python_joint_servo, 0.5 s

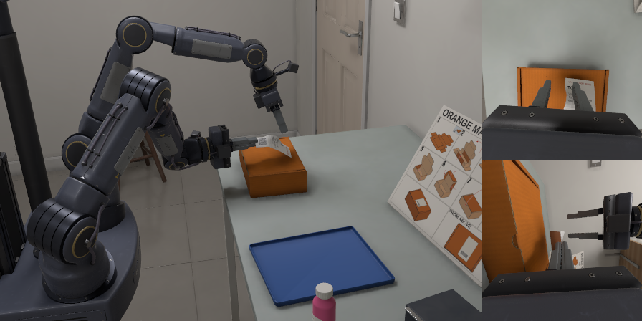R joints -52 64 6 95 47 -75 -129, 508 218 123, 98 19 -2, 2 0 100, 0. L joints -17 30 -21 75 -10 57 -2, 598 250 152, 32 -1 -95, -5 -100 -1, 39. Torso joints 348. Base. Camera 339 -1226 733, 8 91 -42, 99 -12 -6
right.servo_j([-0.909, 1.125, 0.111, 1.658, 0.826, -1.306, -2.243])
right.gripper.move(0.000)
left.servo_j([-0.297, 0.521, -0.368, 1.314, -0.171, 1.000, -0.040])
left.gripper.move(0.039)
torso.move(0.348)
base.move(0.000, 0.000, 0.000)

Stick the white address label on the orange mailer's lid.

right.servo_j([-0.911, 1.135, 0.114, 1.643, 0.828, -1.292, -2.250])
left.servo_j([-0.302, 0.524, -0.384, 1.314, -0.173, 0.982, 0.011])
